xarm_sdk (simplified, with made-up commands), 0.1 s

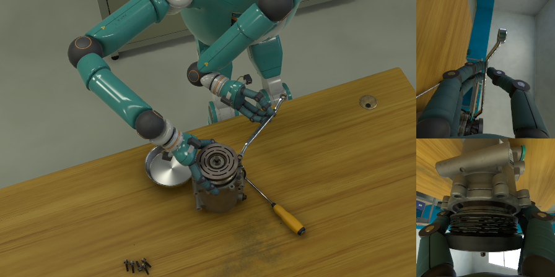R 600 -262 154, 32 62 -72, -91 40 -6, 108, tips 0 -66 147, 12 60 149, -12 59 150. L 489 -80 184, 78 62 -4, -3 10 99, 0, tips 0 9 145, 12 -8 147, -12 -9 147. Camera 1522 -479 1729, -54 12 -83, 28 96 -4
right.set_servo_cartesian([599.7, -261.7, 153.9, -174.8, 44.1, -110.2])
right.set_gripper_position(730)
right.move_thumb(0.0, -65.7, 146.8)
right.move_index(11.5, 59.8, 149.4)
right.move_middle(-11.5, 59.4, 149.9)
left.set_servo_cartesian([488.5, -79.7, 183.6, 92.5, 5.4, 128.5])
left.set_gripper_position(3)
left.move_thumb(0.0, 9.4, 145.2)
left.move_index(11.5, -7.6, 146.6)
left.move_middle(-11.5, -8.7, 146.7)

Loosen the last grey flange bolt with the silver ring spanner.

right.set_servo_cartesian([600.0, -260.7, 151.7, -174.9, 43.3, -110.2])
right.set_gripper_position(630)
right.move_thumb(0.0, -39.4, 150.1)
right.move_index(11.5, 42.9, 151.4)
right.move_middle(-11.5, 26.3, 151.4)
left.set_servo_cartesian([489.4, -80.1, 191.5, 92.7, 2.9, 128.5])
left.set_gripper_position(0)
left.move_thumb(0.0, -9.0, 135.8)
left.move_index(11.5, 9.0, 138.2)
left.move_middle(-11.5, 9.3, 137.9)
